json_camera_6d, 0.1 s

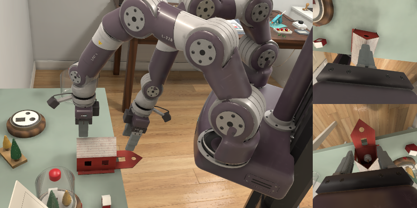R -94 122 1033, -36 80 49, 21 58 -79, 63. L -234 92 971, -14 80 58, -20 -59 78, 0. Base. Camera 800, 15 -81 -57
{"right": {"position": [-0.094, 0.122, 1.033], "rotation": [0.909, 0.181, 0.375, 0.211, 0.576, -0.790], "gripper": 0.063}, "left": {"position": [-0.234, 0.092, 0.971], "rotation": [-0.969, 0.002, -0.246, -0.199, -0.594, 0.779], "gripper": 0.000}, "base": [0.000, 0.000, 0.000]}

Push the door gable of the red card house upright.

{"right": {"position": [-0.088, 0.139, 1.047], "rotation": [0.943, 0.091, 0.319, 0.208, 0.586, -0.783], "gripper": 0.082}, "left": {"position": [-0.227, 0.096, 0.976], "rotation": [-0.969, -0.002, -0.247, -0.197, -0.595, 0.779], "gripper": 0.000}, "base": [0.000, 0.000, 0.000]}
